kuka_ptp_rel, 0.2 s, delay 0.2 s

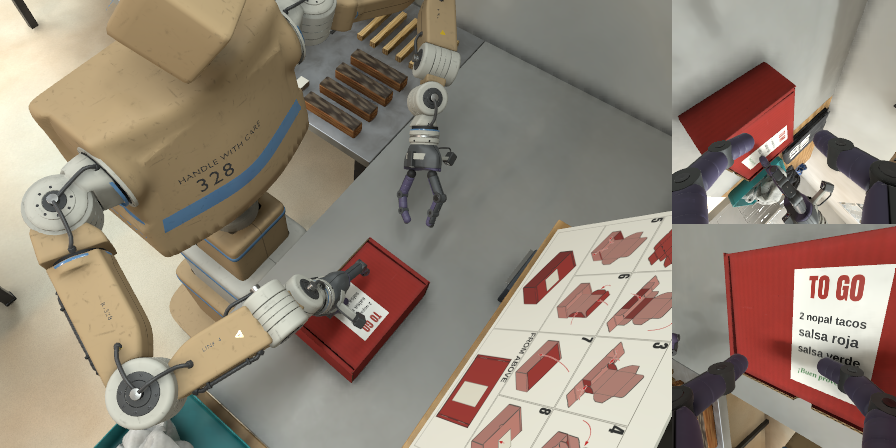R joints 77 25 -79 106 -62 -7 -103, 373 -8 116, 6 59 -81, -3 -81 -59, 58, tips 0 -39 146, 0 36 146. L joints 79 72 -97 131 -21 -11 -65, 392 182 155, 47 -67 -57, 75 -3 66, 50, tips 0 33 146, 0 -33 147. Torso joints 475. Base. Camera 584 -316 1070, -30 37 -88, 78 63 -1

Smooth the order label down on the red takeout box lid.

R: PTP_REL {A1 0.97, A2 7.50, A3 2.16, A4 5.16, A5 -2.31, A6 2.66, A7 3.59}
R: GRIP(70.1)
R: SET_index({index_x 0.0, index_y -2.2, index_z 0.2})
L: PTP_REL {A1 -0.01, A2 0.02, A3 0.00, A4 -0.04, A5 0.02, A6 0.06, A7 -0.03}
L: GRIP(49.9)
